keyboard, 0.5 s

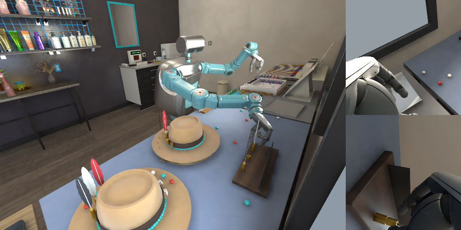R 368 457 607, -59 64 -49, 64 0 -77, 13, tips 15 27 124, 15 67 125, 6 43 75. L 619 257 1238, -34 91 -25, -60 0 80, 18, tips 15 -23 124, 15 -70 125, 6 -43 74. Base. Camera 1320, -3 44 90, 100 6 0

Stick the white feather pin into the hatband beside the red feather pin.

R> a7 f7 s5 x5 thumb -1 4 0 index 0 -3 0
